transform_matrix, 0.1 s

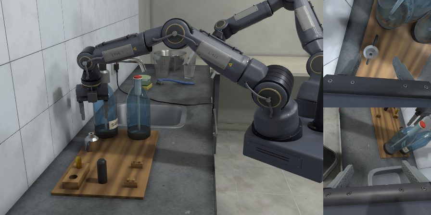R 487 30 261, -3 72 -69, 74 48 47, 110. L 601 496 145, 13 -11 -99, -59 -81 2, 72. Base. Camera -421 1163 587, 67 -67 -33, -71 -71 0
right matrix: -0.670 0.742 -0.026 0.487 0.499 0.476 0.724 0.030 0.550 0.472 -0.689 0.261; gripper: 0.110
left matrix: 0.801 -0.586 0.128 0.601 -0.575 -0.810 -0.113 0.496 0.169 0.017 -0.985 0.145; gripper: 0.072
base: 0.000 0.000 0.000

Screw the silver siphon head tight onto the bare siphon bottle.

right matrix: -0.528 0.849 -0.021 0.509 0.450 0.301 0.841 0.083 0.720 0.434 -0.541 0.234
left matrix: 0.816 -0.577 0.010 0.607 -0.577 -0.816 -0.009 0.517 0.013 0.002 -1.000 0.113
base: 0.000 0.000 -0.001
